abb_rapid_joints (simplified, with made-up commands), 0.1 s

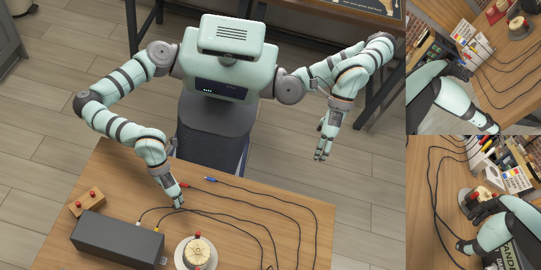R joints 100 57 -53 101 105 -85 45, 605 -62 98, 1 0 -100, 69 72 0, 38, tips 13 14 104, 20 65 106, 5 64 106. L joints 65 140 -8 120 151 -83 58, 418 308 275, 0 0 -100, -100 0 0, 81, tips 13 10 103, 18 -89 104, 3 -90 105. Torso joints 81. Base. Camera 1040 31 1110, -56 -4 -83, -21 97 9
T_ROB_R: MoveAbsJ [99.7,56.5,-52.7,100.8,105.2,-85.1,45.4], v10, fine, tool0;
T_ROB_R: g_MoveTo 38.0;
T_ROB_R: Set_thumb [12.6,13.9,104.4];
T_ROB_R: Set_index [20.1,64.9,105.7];
T_ROB_R: Set_middle [5.1,64.2,105.6];
T_ROB_L: MoveAbsJ [65.4,139.9,-8.3,120.0,151.1,-83.2,57.7], v10, fine, tool0;
T_ROB_L: g_MoveTo 80.6;
T_ROB_L: Set_thumb [12.7,10.3,103.3];
T_ROB_L: Set_index [17.8,-89.0,104.3];
T_ROB_L: Set_middle [3.5,-89.5,105.2];
Set_torso [81.5];
Set_base [0.0,0.0,0.0];

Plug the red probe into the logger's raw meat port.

T_ROB_R: MoveAbsJ [104.1,58.5,-58.2,111.0,100.1,-89.1,70.9], v500, fine, tool0;
T_ROB_R: g_MoveTo 38.4;
T_ROB_R: Set_thumb [12.7,13.9,104.3];
T_ROB_R: Set_index [20.1,65.0,105.6];
T_ROB_R: Set_middle [5.0,64.2,105.5];
T_ROB_L: MoveAbsJ [65.4,139.9,-8.3,120.0,151.0,-83.1,57.7], v10, fine, tool0;
